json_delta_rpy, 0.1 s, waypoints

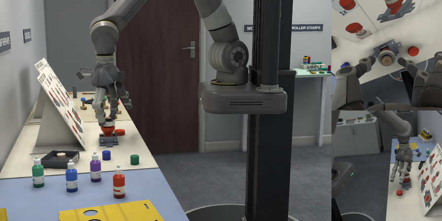R 488 193 91, 0 -2 -100, -30 -95 2, 61, tips 0 -43 176, 30 123 158, 0 41 178, -30 123 158. Camera 297 1642 399, 0 -98 -20, -100 0 -1

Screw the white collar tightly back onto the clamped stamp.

{"arm": {"position": {"x": 0.0, "y": 0.0, "z": 20.0}, "rotation": {"roll": 0.0, "pitch": 0.4, "yaw": 46.6}, "grip": 0.41, "thumb": {"thumb_x": 0.0, "thumb_y": -0.7, "thumb_z": 0.0}, "index": {"index_x": 0.0, "index_y": 2.0, "index_z": -1.0}, "middle": {"middle_x": 0.0, "middle_y": -0.5, "middle_z": 0.0}, "ring": {"ring_x": 0.0, "ring_y": 1.7, "ring_z": -1.6}}}
